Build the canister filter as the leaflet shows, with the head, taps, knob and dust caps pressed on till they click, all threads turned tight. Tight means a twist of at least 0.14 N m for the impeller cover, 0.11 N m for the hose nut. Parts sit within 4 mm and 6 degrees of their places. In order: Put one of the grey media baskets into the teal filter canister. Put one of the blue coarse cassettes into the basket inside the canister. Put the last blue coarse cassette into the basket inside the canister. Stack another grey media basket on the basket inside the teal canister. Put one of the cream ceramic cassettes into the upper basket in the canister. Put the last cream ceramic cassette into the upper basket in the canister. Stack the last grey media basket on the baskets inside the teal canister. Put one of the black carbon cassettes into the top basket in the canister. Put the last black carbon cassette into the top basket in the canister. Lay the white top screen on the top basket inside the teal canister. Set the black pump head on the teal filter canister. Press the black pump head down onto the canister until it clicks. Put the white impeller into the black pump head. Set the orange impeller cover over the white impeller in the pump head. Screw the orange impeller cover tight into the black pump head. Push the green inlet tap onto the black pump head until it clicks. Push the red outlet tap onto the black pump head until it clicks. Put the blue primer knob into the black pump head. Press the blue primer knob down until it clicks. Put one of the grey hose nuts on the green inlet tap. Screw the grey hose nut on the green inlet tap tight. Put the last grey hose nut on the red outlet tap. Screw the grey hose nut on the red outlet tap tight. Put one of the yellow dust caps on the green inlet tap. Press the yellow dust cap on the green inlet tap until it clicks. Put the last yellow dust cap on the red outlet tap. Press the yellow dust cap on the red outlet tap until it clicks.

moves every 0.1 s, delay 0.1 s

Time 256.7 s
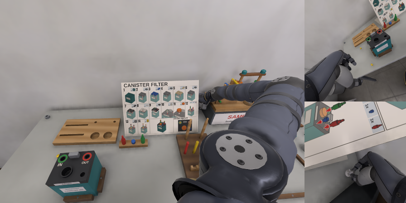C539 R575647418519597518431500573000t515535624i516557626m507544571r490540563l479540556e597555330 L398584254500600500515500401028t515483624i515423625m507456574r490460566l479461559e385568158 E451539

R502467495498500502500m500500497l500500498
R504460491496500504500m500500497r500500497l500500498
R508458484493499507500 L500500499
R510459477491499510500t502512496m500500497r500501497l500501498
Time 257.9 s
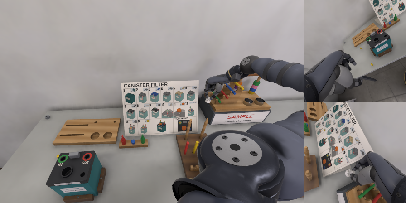C539 R571601387497600497422500563001t515535624i516557626m507545562r490542556l478541551e611540301 L398585254500600500515500401028t515483624i515423625m507456574r490460566l479461559e385568159 E451539

R459492474499488500500
R458495476500489500500
R457497477500489500500
R456497477500488500500
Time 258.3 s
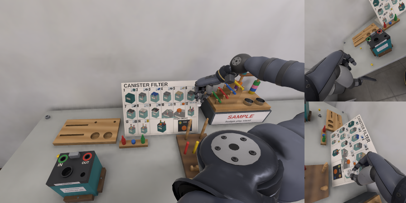C539 R553599376498600496413500549001t515535624i516557626m507545562r490542556l478541551e611538299 L398585254500600500515500401028t515483624i515423625m507456574r490460566l479461559e385568158 E451539

R456497476501488500500e496495508
R456497476501488500500
R457497477501489500500
R457496477501489501500
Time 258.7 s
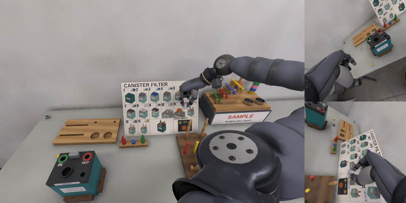C539 R534597366500600498405501532001t515535624i516557626m507545562r490542556l478541551e609536304 L398584254500600500515500401028t515483624i515423625m507456574r490460566l479461559e385568158 E451539

R457497476501488501500
R456497476501488500500
R457497476501489500500
R457498476501489500500
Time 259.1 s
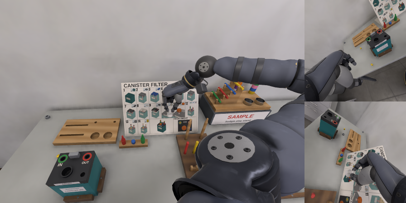C539 R515596355500600499401500515001t515535624i516557626m507545562r490542556l478541551e605537313 L398584254500600500515500401028t515483624i515423625m507456574r490460566l479461559e385568158 E451539

R457499476502489500500
R457499476502489500500
R457498475502489501500
R457499475502489501500
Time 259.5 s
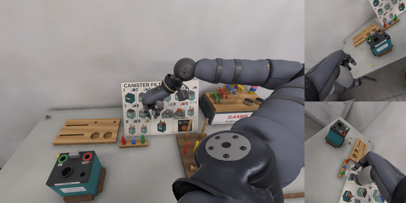C539 R496595345500600502400500498001t515535624i516557626m507545562r490542556l478541551e597544328 L398584254500600500515500401028t515483624i515423625m507456574r490460566l479461559e385568158 E451539

R458499475503489500500
R458499475503489501500
R457500475503489501500
R458501474503490501500
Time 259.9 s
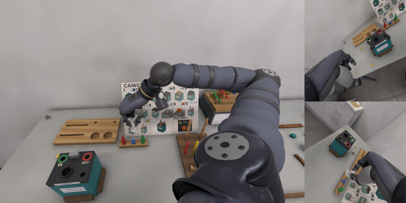C539 R477595334499600507402500481001t515535624i516557626m507545562r490542556l478541551e579560346 L398584254500600500515500401028t515483624i515423625m507456574r490460566l479461559e385568158 E451539

R458501473504490501500
R458501473504489502500e440526521
R458501472505490502500e439520516
R459502472505490502500e439518510
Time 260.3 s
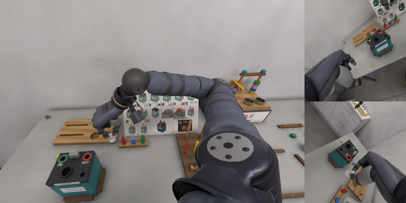C539 R459596322496599513406500466001t515535624i516557626m507545562r490542556l478541551e553572355 L398584254500600500515500401028t515483624i515423625m507456574r490460566l479461559e385568158 E451539

R459503472504490502500e441514505
R459503473504490502500
R460502473505490503500
R461503473505490503500
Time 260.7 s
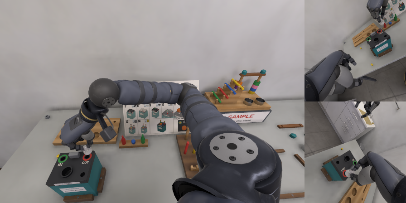C539 R440597310490598518412500452001t515535624i516557626m507545562r490542556l478541551e527577356 L398584254500600500515500401028t515483624i515423625m507456574r490460566l479461559e385568158 E451539

R465508476504491503500
R471514480503493503500
R483520488502496502500
R494521496
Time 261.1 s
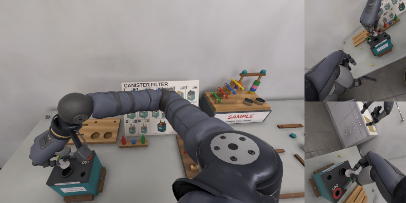C539 R428603302486596522417500444001t515535624i516557626m507545562r490542556l478541551e513581352 L398584254500600500515500401028t515483624i515423625m507456574r490460566l479461559e385568159 E451539

R500513500
hold
R501500501
hold
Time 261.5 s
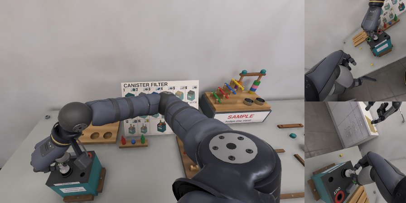C539 R427606302485596522418500443001t515535624i516557626m507545562r490542556l478541551e514583352 L398584254500600500515500401028t515483624i515423625m507456574r490460566l479461559e385568158 E451539

R500500500499500500500t503512497i502487495r500501499
R501503500497500502500
R501506501496500503500
R501509501497499502500
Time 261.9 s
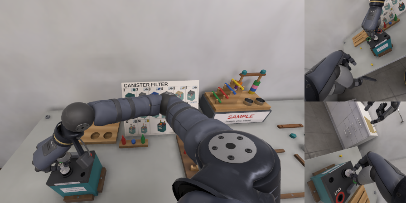C539 R428608302483597519418496443001t517535625i516556626m507545562r490543556l478541551e517585352 L398584254500600500515500401028t515483624i515423625m507456574r490460566l479461559e385568158 E451539

R500511500
R500512500
R500511500
R500509500
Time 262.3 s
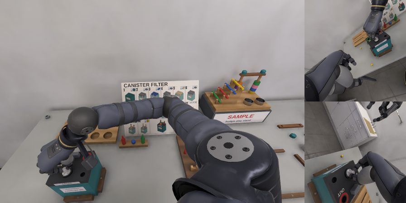C539 R428613302482597517418495443001t517535625i516556626m507545562r490543556l478541551e519588351 L398584254500600500515500401028t515483624i515423625m507456574r490460566l479461559e385568159 E451539

R500506500t500513496
hold
hold
R499503501
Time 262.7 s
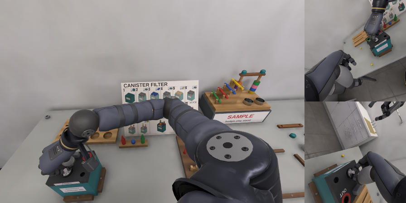C539 R427614302482597517418495443001t516535625i516557626m507545562r490543556l478541551e518588351 L398584254500600500515500401028t515483624i515423625m507456574r490460566l479461559e385568159 E451539

hold
R499502501
R499496501
R499489501
R500484500
R501485499
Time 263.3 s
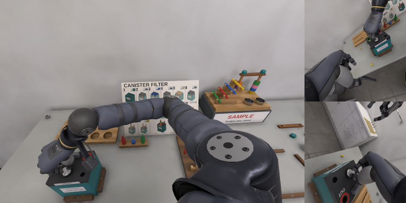C539 R427611302482597517418495443001t516535625i516557626m507545562r490543556l478541551e518586352 L398584254500600500515500401028t515483624i515423625m507456574r490460566l479461559e385568158 E451539

R501491499
R500496500
hold
hold
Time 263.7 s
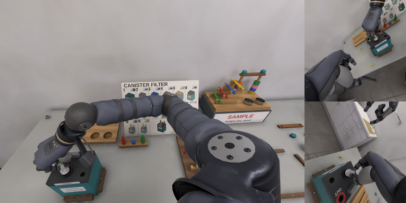C539 R427607302482597517418495443001t516535625i516557626m507545562r490543556l478541551e517585352 L398584254500600500515500401028t515483624i515423625m507456574r490460566l479461559e385568159 E451539

R499502500502501497500
R498505499504501495500
R498508499
R499510500502500499500
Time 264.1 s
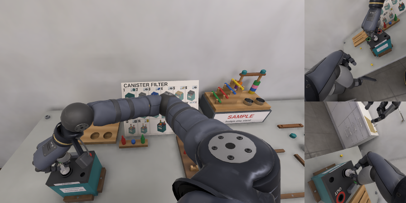C539 R427609302487597521418501443001t516535625i516557626m507545562r490543556l478541551e514585351 L398584254500600500515500401028t515483624i515423625m507456574r490460566l479461559e385568158 E451539

R501511501
R501511500
R501509500
R500506500
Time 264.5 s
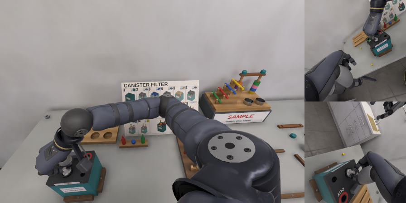C539 R427614302487597522418502443001t516535625i516557626m507545562r490543556l478541551e515587351 L398584254500600500515500401028t515483624i515423625m507456574r490460566l479461559e385568158 E451539

hold
hold
hold
R499496501
